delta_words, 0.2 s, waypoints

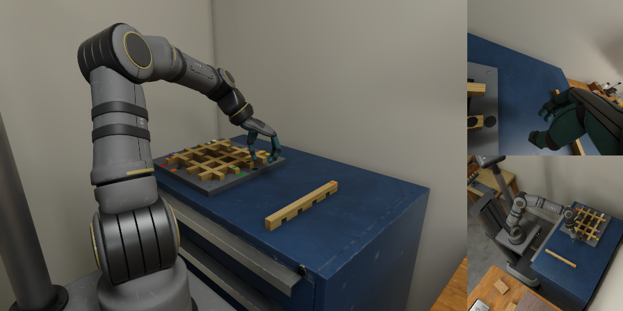R 64 312 788, -2 100 4, 99 2 -12, 27, tips 13 20 105, 18 59 106, 3 59 105. Base. Camera 390, -1 36 93, 100 3 0

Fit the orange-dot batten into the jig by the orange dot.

R right 38 down 1 near 57 tipnear 1 cw 18 close 1t500500500i500500500m499500500 B500500500
